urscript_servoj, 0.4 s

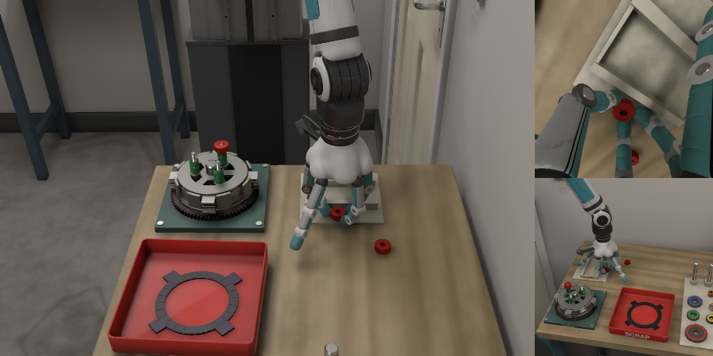R joints -23 52 102 0 26 -50, 534 204 870, 0 0 -100, 30 95 0, 22, tips 0 -19 147, 109 -35 133, 11 15 147, -11 16 146, -110 -36 132. Torso joints 816. Base. Camera 1372 173 1562, -80 -8 -59, -7 100 -5
servoj([-0.4033, 0.9073, 1.7822, 0.0079, 0.4494, -0.8683])
rq_move(220)
set_thumb([0.000, -0.019, 0.147])
set_index([0.109, -0.035, 0.133])
set_middle([0.011, 0.015, 0.147])
set_ring([-0.011, 0.016, 0.146])
set_little([-0.110, -0.036, 0.132])
set_torso([0.816])
set_base([0.000, 0.000, 0.0000])

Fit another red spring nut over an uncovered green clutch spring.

servoj([-0.4032, 0.9039, 1.7830, 0.0082, 0.4514, -0.8690])
rq_move(247)
set_thumb([0.000, -0.003, 0.138])
set_index([0.101, -0.032, 0.139])
set_middle([0.003, 0.004, 0.139])
set_ring([-0.003, 0.004, 0.138])
set_little([-0.102, -0.034, 0.139])
set_base([0.000, 0.000, -0.0003])
